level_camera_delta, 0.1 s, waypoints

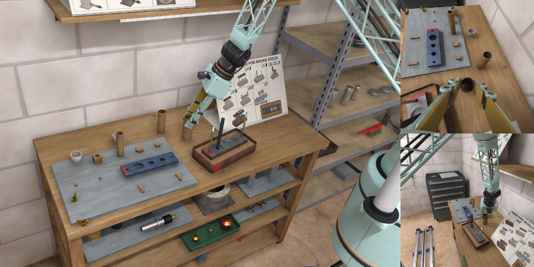R 52 840 1224, -43 90 -7, -18 -1 98, 41. Camera 947, 7 59 80, 99 -11 0

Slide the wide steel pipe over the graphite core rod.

R510443491500500500490
